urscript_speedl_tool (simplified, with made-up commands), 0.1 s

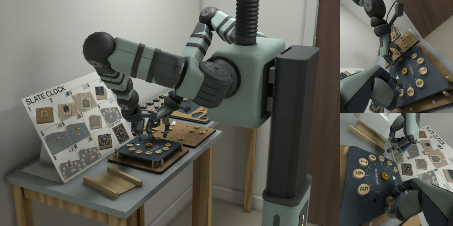R -41 683 1654, 1 100 0, -99 1 -16, 33, tips 13 17 104, 20 62 106, 6 61 106, -9 35 50. L -105 646 1534, -1 100 0, -15 0 -99, 0, tips 18 -37 67, 15 -40 105, 5 -36 62, -8 -34 55. Base. Camera 741, 0 34 94, 100 0 0

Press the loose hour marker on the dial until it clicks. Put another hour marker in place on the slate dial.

right: speedl(in_tool([-0.019, -0.044, -0.081, 0.00, 0.00, 0.00]), a=5)
right: rq_move(156)
right: set_thumb([0.000, 0.000, 0.000])
right: set_index([0.000, 0.000, 0.000])
right: set_middle([-0.010, -0.003, -0.009])
right: set_ring([0.000, -0.005, 0.009])
left: speedl(in_tool([0.014, -0.035, -0.002, 0.00, 0.00, 0.00]), a=5)
left: rq_move(255)
left: set_thumb([0.000, 0.000, 0.000])
left: set_index([0.000, 0.000, 0.000])
left: set_middle([0.000, 0.000, 0.000])
left: set_ring([0.000, 0.000, 0.000])
set_base([0.000, 0.000, 0.00])
